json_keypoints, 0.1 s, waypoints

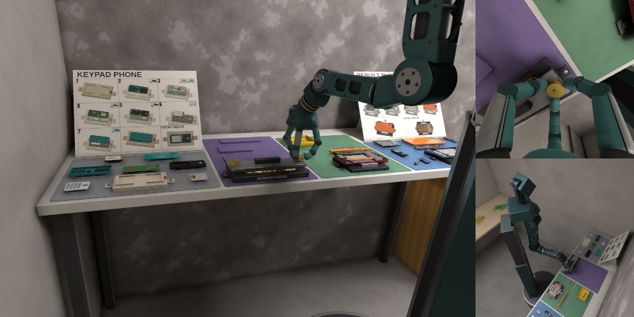R 318 -157 854, 0 0 -100, -90 44 0, 33, tips 0 -24 151, 22 12 151, -22 13 152. Base. Camera 83 758 1198, 41 -84 -36, -89 -45 3
{"arm": {"points": [317.2, -157.6, 974.4, 341.3, -168.6, 854.5, 294.0, -145.6, 854.4], "thumb": [0.0, -23.6, 150.8], "index": [21.6, 12.4, 151.2], "middle": [-21.8, 12.6, 151.6]}, "base": [0.0, 0.0, 0.000]}

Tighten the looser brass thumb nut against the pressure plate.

{"arm": {"points": [318.0, -157.9, 974.7, 347.0, -154.2, 854.7, 289.1, -160.4, 854.7], "thumb": [0.0, -27.5, 152.3], "index": [23.5, 13.4, 152.2], "middle": [-23.4, 13.9, 152.7]}, "base": [-0.2, 0.0, 0.000]}
